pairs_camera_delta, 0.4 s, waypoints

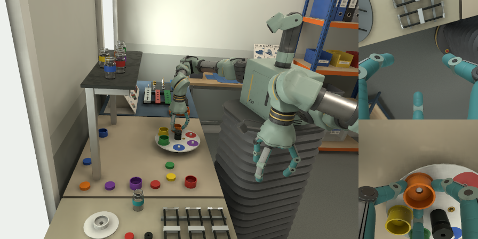R -13 37 1397, -8 89 44, 55 41 -73, 42, tips 0 -27 146, 26 16 146, -25 14 146. L 244 136 736, -7 89 44, -34 -44 83, 85, tips 0 50 147, 44 -25 147, -44 -25 147. Base. Camera 1539, 7 -89 -44

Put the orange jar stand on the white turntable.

R: position x=+0 y=+0 z=+0 grip=+1 thumb thumb_x=+0 thumb_y=-2 thumb_z=+0 index index_x=+2 index_y=+0 index_z=+0 middle middle_x=-2 middle_y=+1 middle_z=+0 | L: position x=+0 y=+0 z=+0 rotation rx=-0.1 ry=-0.1 rz=+0.2 grip=+1 thumb thumb_x=+0 thumb_y=+0 thumb_z=+0 index index_x=+1 index_y=+0 index_z=+0 middle middle_x=+0 middle_y=+0 middle_z=+0 | base forward=+0 left=+0 turn_left=+0.1
